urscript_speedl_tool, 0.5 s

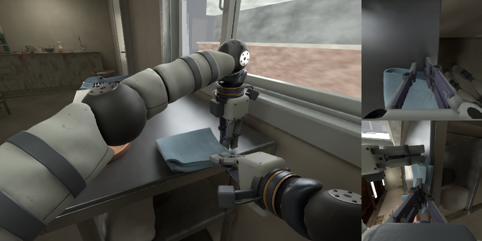R 92 249 316, -33 33 88, 12 94 -31, 0. L 131 262 417, 9 99 11, 41 6 -91, 19. Head 21 25. Camera 285, 0 43 90, 100 0 0

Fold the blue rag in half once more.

speedl(in_tool([-0.024, 0.057, -0.031, 0.45, 0.11, 0.02]), a=5) # right
rq_move(255) # right
speedl(in_tool([0.000, 0.003, 0.001, 0.00, -0.01, 0.00]), a=5) # left
rq_move(215) # left
set_head([0.00, 0.00])
